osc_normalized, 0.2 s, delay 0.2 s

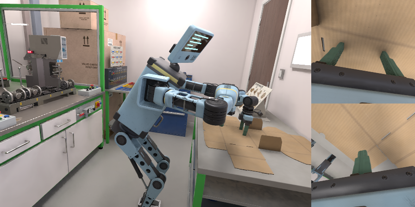R 449 -127 102, 0 0 -100, 87 -50 0, 0. L 620 40 15, -5 0 -100, -1 -100 0, 90. Base. Camera 252 -1210 485, -18 95 -26, 98 21 6

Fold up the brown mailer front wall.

[-0.232, 0.051, -0.026, 0.005, 0.001, 0.286, 1.00, 0.000, 0.000, 0.000, 0.000, 0.000, 0.000, -0.63, 0.000, 0.000, 0.000]
